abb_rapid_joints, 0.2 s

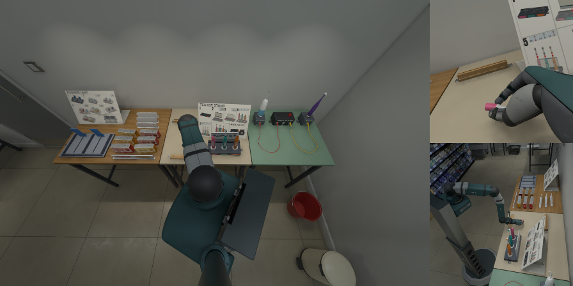R joints 46 98 84 -64 67, 478 -382 52, 81 -5 -58, -6 -100 0, 2, tips 15 33 124, 16 58 126, 6 44 69. Torso joints 937. Base. Head -64 57. Camera -29 110 1055, 24 -48 -84, -90 -44 0
MoveAbsJ [46.2,97.9,83.8,-64.2,66.9], vmax, fine, tool0;
g_MoveTo 2.5;
Set_thumb [15.4,33.4,124.5];
Set_index [15.8,57.9,125.6];
Set_middle [6.3,43.7,68.7];
Set_torso [936.7];
Set_base [0.0,0.0,0.0];
Set_head [-63.8,57.4];

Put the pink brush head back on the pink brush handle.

MoveAbsJ [46.6,95.3,86.7,-62.1,64.2], vmax, fine, tool0;
g_MoveTo 0.0;
Set_thumb [16.0,37.4,123.4];
Set_index [16.2,53.8,124.4];
Set_middle [6.2,43.6,69.0];
Set_base [0.1,0.0,0.0];
